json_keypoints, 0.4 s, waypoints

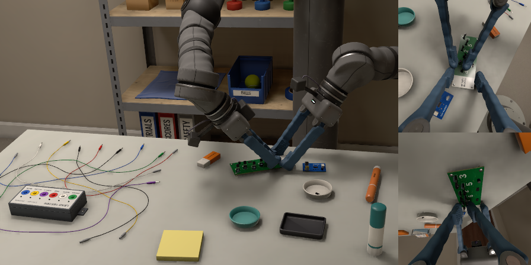R 618 -59 28, -27 56 -79, -90 -43 0, 10. L 590 -34 20, 27 -56 -78, -90 -44 0, 48. Camera 1670 95 644, -85 -26 -46, -25 97 -7
{"right": {"points": [649.7, -125.9, 122.9, 631.3, -52.6, 28.5, 604.2, -65.6, 28.4]}, "left": {"points": [557.8, 32.7, 113.9, 559.9, -49.2, 19.9, 620.8, -19.7, 19.9]}}

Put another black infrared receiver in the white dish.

{"right": {"points": [649.0, -125.9, 122.6, 628.2, -54.1, 28.0, 606.9, -64.3, 27.9]}, "left": {"points": [558.6, 32.3, 106.5, 564.0, -47.1, 12.0, 616.7, -21.9, 11.9]}}
